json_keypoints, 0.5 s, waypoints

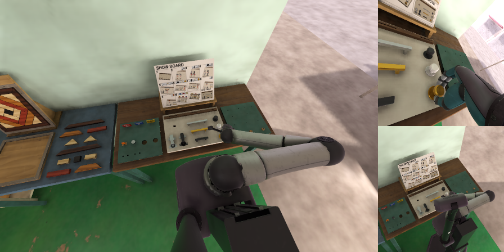R 357 -173 932, 2 0 -100, 81 -59 1, 25, tips 14 24 124, 24 64 125, 7 65 125, -10 43 56, -22 42 51. Base. Head -12 60. Camera 5 138 1752, 49 -10 -87, -20 -98 0
{"arm": {"points": [355.0, -173.2, 1051.7, 338.7, -159.8, 931.5, 375.4, -186.3, 932.1], "thumb": [13.6, 24.1, 124.4], "index": [23.6, 64.1, 124.9], "middle": [6.5, 64.8, 125.4], "ring": [-9.9, 43.3, 55.8], "little": [-21.9, 41.9, 51.2]}, "base": [0.0, 0.0, 0.000], "head": [-0.201, 1.049]}

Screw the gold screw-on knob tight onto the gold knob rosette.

{"arm": {"points": [356.4, -172.7, 1051.1, 359.5, -159.1, 931.0, 351.6, -188.2, 931.2], "thumb": [16.6, 36.1, 121.4], "index": [23.0, 61.3, 124.1], "middle": [6.2, 58.1, 123.4], "ring": [-10.0, 43.6, 55.5], "little": [-21.5, 41.9, 51.2]}}
